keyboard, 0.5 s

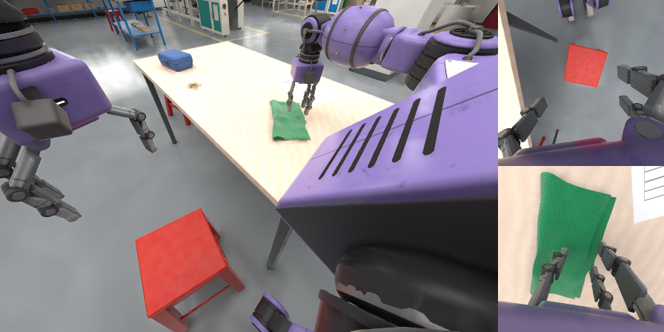R 196 363 646, -1 100 1, 100 1 2, 52. L -220 221 179, 0 100 0, -57 0 -82, 128. Camera 1166, 0 75 66, 100 0 0

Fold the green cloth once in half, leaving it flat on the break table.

R> d3 f2 s95 q1
